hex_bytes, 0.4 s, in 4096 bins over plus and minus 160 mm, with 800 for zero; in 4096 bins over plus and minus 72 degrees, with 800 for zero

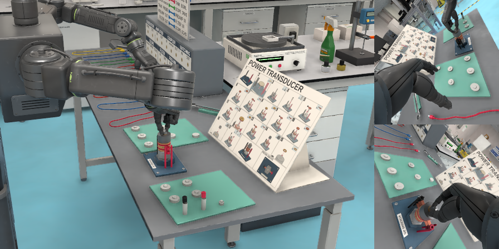R -59 632 1354, 1 100 2, 61 -2 79, 4, tips 13 27 104, 15 49 105, 6 38 53, -8 36 47, -18 35 43. L -141 569 1636, 0 100 0, -80 0 60, 76, tips 13 5 105, 20 -83 105, 5 -84 105, -8 -34 56, -17 -33 50. Base. Camera 753, 1 41 91, 100 -2 0

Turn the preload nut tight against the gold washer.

8008008007F87F196AFFF8008008008008008008008008008008008008008008007FF804800800800800108800800800800800800800800800800800800800800800800800800
